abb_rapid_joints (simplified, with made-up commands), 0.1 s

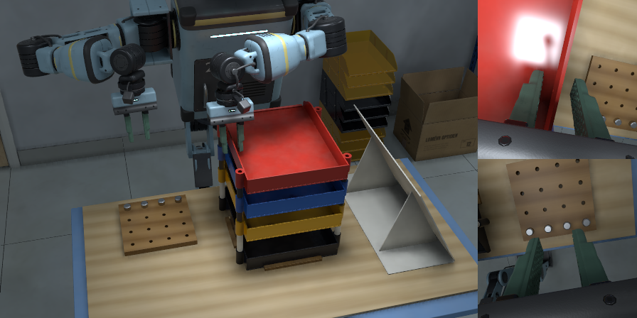R joints 107 77 -76 133 -92 92 -127, 377 -333 289, 25 1 -97, 5 -100 0, 32. L joints 122 -6 -96 72 93 -85 78, 501 -106 301, 25 0 -97, 0 -100 0, 30. Torso joints 479. Base. Camera 1755 -390 1240, -77 19 -60, 23 97 0
T_ROB_R: MoveAbsJ [107.0,77.4,-75.8,133.2,-91.5,91.8,-127.2], v10, fine, tool0;
T_ROB_R: g_MoveTo 31.6;
T_ROB_L: MoveAbsJ [121.9,-6.0,-95.8,72.2,92.6,-84.7,77.8], v10, fine, tool0;
T_ROB_L: g_MoveTo 29.7;
Set_torso [479.3];
Set_base [0.0,0.0,0.0];

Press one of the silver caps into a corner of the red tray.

T_ROB_R: MoveAbsJ [106.7,77.4,-76.1,133.2,-91.8,91.6,-127.2], v20, fine, tool0;
T_ROB_L: MoveAbsJ [124.6,-6.1,-94.4,70.2,95.2,-86.8,75.8], v200, fine, tool0;
Set_torso [480.8];
Set_base [0.0,0.1,0.0];
